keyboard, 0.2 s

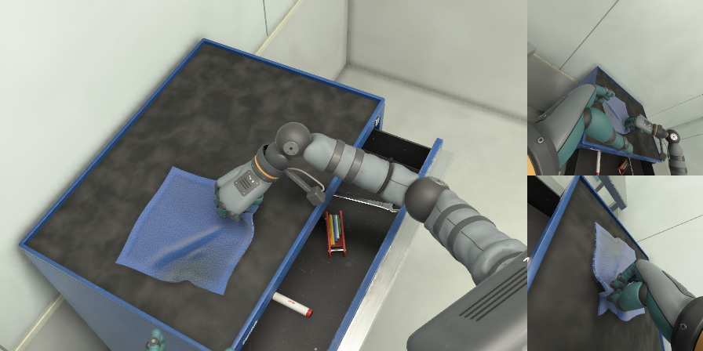R -142 967 614, -25 94 23, -79 -6 -61, 0, tips 15 36 125, 21 51 126, 5 50 127, -12 47 122, -28 49 109. L -177 805 288, 30 9 95, 95 -13 -29, 96, tips 15 12 123, 21 -106 124, 4 -106 125, -13 -107 122, -28 -104 102. Camera 1845, -7 81 59, 100 9 0

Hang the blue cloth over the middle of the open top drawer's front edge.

-
